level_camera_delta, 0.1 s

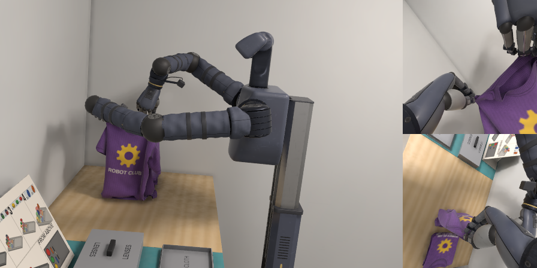R -175 353 1871, 0 79 62, -41 56 -72, 0, tips 15 38 125, 20 52 126, 4 48 126, -13 47 122, -28 49 109. L -359 376 1874, -1 78 62, 7 62 -78, 0, tips 14 -45 125, 19 -56 127, 4 -45 124, -13 -47 121, -28 -49 110. Base. Camera 1536, 2 21 98, 100 -9 0

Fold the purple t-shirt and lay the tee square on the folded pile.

R500533471496500501500t503522491i500488495m501493496r500500500l500500500 L499532473496500501500t503478491i501518493m501504498r500500500l500500500 B500500500
